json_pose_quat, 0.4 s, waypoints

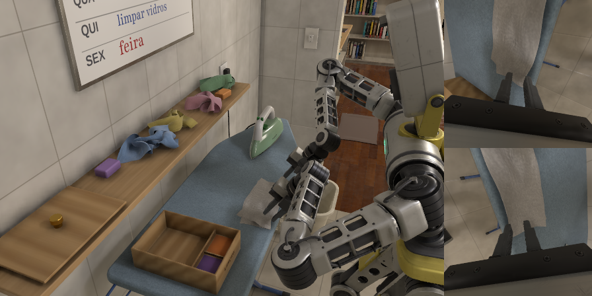R 380 -100 919, 55 9 -83, 83 -10 54, 22. L 393 80 920, 54 -3 -84, -83 10 -54, 22. Base. Camera 236 941 1653, 30 -81 -50, -94 -33 -2
{"right": {"position": [0.380, -0.100, 0.919], "rotation": [0.162, 0.702, 0.649, 0.244], "gripper": 0.022}, "left": {"position": [0.393, 0.080, 0.920], "rotation": [0.200, -0.639, 0.714, -0.202], "gripper": 0.022}, "base": [0.000, 0.000, 0.000]}

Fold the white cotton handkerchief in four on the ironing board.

{"right": {"position": [0.361, -0.151, 0.982], "rotation": [0.120, 0.627, 0.755, 0.147]}, "left": {"position": [0.402, 0.057, 0.963], "rotation": [0.140, -0.502, 0.847, -0.106]}}
